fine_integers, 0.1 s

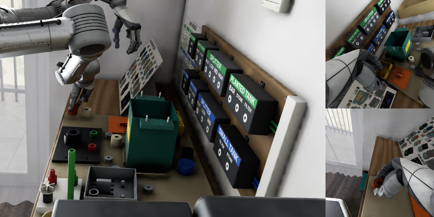R 395 254 68, -31 -2 -95, 26 96 -10, 30, tips 15 28 135, 25 73 136, 6 75 136, -11 44 67. L 570 270 317, -7 5 -100, -82 56 9, 42, tips 14 -22 134, 26 -80 135, 7 -80 136, -11 -43 71. Base. Camera 516 -941 623, 18 90 -40, 98 -13 14
39527,25377,6754,-3903,-28004,863,2969,1481,2802,13461,2538,7313,13568,630,7470,13607,-1116,4391,6734,57049,26985,31652,14488,-27385,-1191,4184,1381,-2181,13448,2597,-7959,13548,659,-8011,13572,-1110,-4315,7102,0,0,0

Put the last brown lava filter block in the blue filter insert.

40711,24308,11347,-4392,-27917,872,1479,1575,4018,13167,2438,6710,13367,621,6655,13369,-1116,4440,6432,56961,26994,31699,14492,-27389,-1187,4225,1347,-2132,13445,2595,-7961,13546,655,-8058,13569,-1109,-4329,7063,-2,3,1
